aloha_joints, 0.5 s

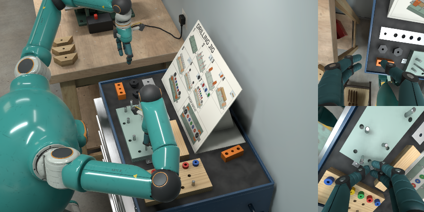R joints 103 70 -53 125 -75 96 -133, 393 -143 65, 7 9 -99, 82 56 11, 0, tips 0 -10 145, 12 10 148, -12 5 145. L joints 132 86 -87 110 -64 97 -38, 434 269 127, 1 0 -100, 0 -100 0, 43, tips 0 31 145, 12 -29 147, -12 -29 147. Torso joints 427. Base. Camera 9 -1226 1313, 25 68 -69, 93 -36 -2
[2.302, 1.508, -1.523, 1.915, -1.117, 1.685, -0.667, 0.34, 0.000, 0.031, 0.145, 0.012, -0.029, 0.147, -0.012, -0.029, 0.147, 1.792, 1.215, -0.921, 2.185, -1.303, 1.683, -2.322, 0.00, 0.000, -0.010, 0.145, 0.012, 0.010, 0.148, -0.012, 0.005, 0.145, 0.427, 0.000, 0.000, 0.000]

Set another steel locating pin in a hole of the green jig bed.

[2.302, 1.507, -1.523, 1.916, -1.117, 1.685, -0.667, 0.34, 0.000, 0.031, 0.146, 0.012, -0.030, 0.147, -0.012, -0.030, 0.147, 1.770, 1.213, -0.929, 2.206, -1.327, 1.666, -2.311, 0.00, 0.000, -0.005, 0.144, 0.012, 0.002, 0.144, -0.012, 0.004, 0.146, 0.427, 0.000, 0.000, 0.000]
